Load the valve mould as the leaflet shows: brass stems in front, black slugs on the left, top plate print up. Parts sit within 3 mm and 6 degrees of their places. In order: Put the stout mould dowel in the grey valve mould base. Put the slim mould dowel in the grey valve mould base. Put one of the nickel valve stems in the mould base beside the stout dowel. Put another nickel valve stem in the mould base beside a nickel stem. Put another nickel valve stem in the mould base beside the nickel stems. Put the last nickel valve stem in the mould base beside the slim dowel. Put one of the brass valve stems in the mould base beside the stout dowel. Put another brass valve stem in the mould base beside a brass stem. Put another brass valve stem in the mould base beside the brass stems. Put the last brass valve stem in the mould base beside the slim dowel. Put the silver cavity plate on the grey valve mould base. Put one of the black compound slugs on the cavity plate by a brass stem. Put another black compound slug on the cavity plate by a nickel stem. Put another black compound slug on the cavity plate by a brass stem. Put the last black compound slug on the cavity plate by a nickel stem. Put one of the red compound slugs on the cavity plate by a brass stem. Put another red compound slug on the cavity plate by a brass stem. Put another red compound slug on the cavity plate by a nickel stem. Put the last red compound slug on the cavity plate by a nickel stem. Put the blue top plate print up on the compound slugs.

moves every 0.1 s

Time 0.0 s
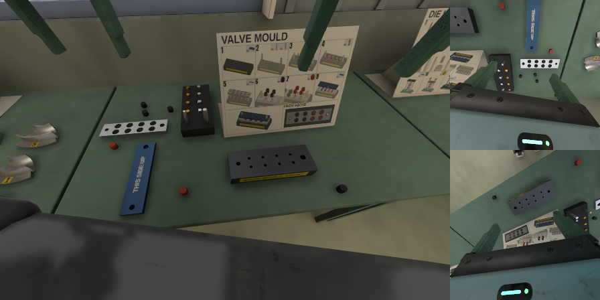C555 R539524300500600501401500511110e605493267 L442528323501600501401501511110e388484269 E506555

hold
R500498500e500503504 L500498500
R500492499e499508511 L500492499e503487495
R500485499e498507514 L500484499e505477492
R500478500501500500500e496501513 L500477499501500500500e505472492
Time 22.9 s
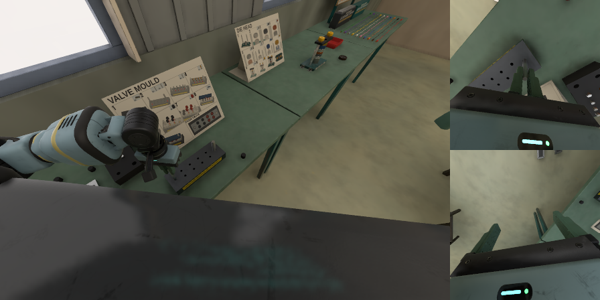C555 R605545295501600501401501511110e642524236 L453617311501600500401501512011e378567289 E506555

L500508500499500500500
L500514501
L500515501499500501500
L500512500
L500508500
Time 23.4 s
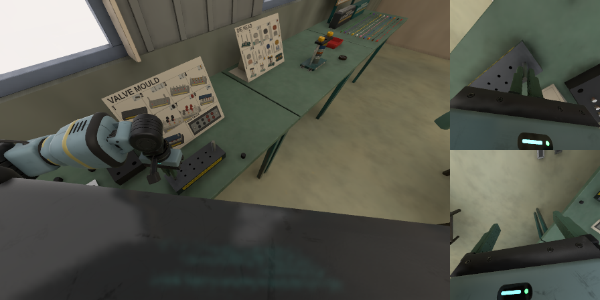C555 R605545295501600501401501511110e642524236 L453623311500600498401500512011e379569288 E506555

L500504500500500500510
L500502500500500500508
hold
hold
hold
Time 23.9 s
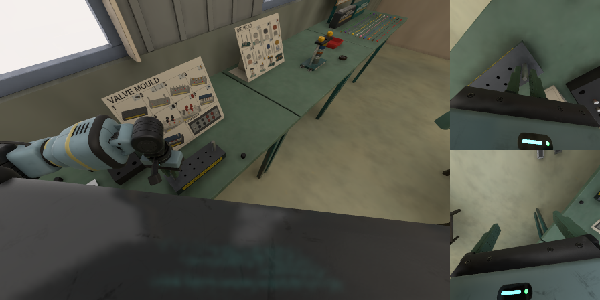C555 R605545295501600501401501511110e642524236 L453624311500600498401500512019e379570288 E506555

hold
hold
L500494500
L500487500
L500482500
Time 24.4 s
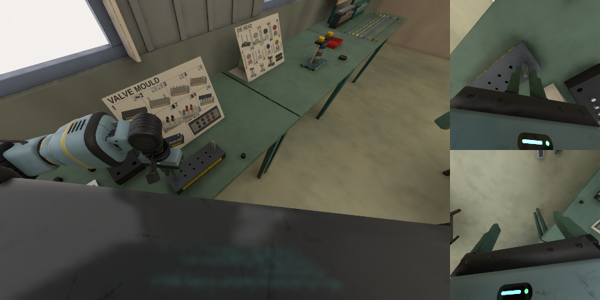C555 R605545295501600501401501511110e642524236 L453620311500600499401500512019e379569289 E506555

L498479501
L487475506500502500500
L473473511500505500504
L462481515500509500500
L456492518500511500500
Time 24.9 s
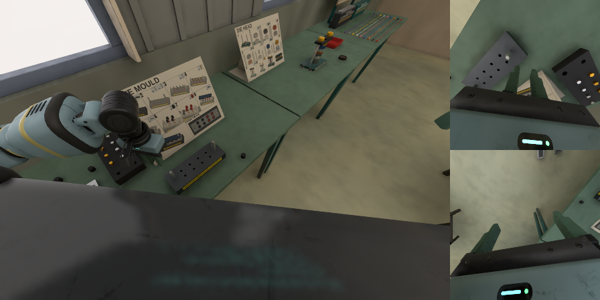C555 R605545295501600501401501511110e642524236 L440609316500600499402500522023e372561284 E506555

L454499519500511500503
L454502519500512500505
L455503518500512500500
L454504518501512500500
L454506519501512500500
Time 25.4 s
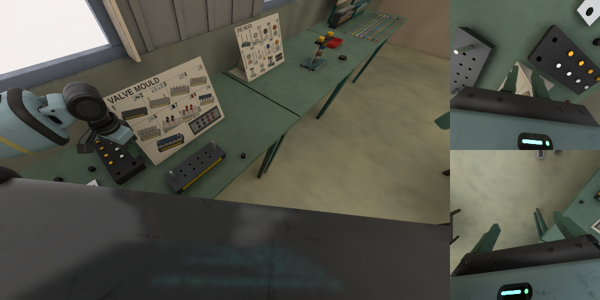C555 R605545295501600501401501511110e642524236 L415610326500600499409500542028e362554271 E506555

L455509518500512500500
L457514518500512500500
L460519517501511500500e497496494
L469526512501509501500
L479529508501506501500
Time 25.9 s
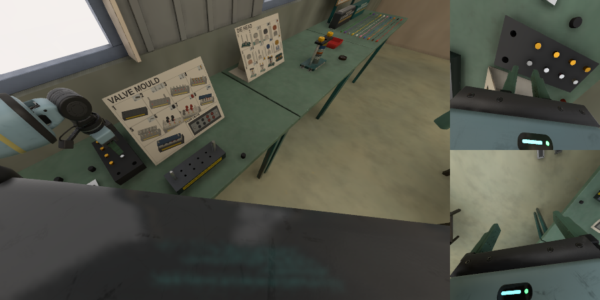C555 R605545295501600501401501511110e642524236 L395621335500600500419500559028e360552267 E506555

L490526503
L497517501
L501508500
L501503500500500500500
hold
hold
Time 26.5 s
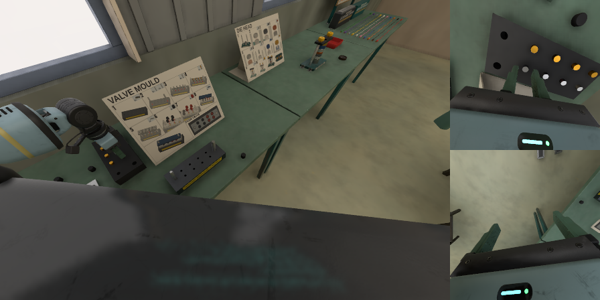C555 R605545295501600501401501511110e642524236 L393627336500600500420500560028e361555268 E506555

L500505500
L499510500
L499512500
L500509501
L500505500
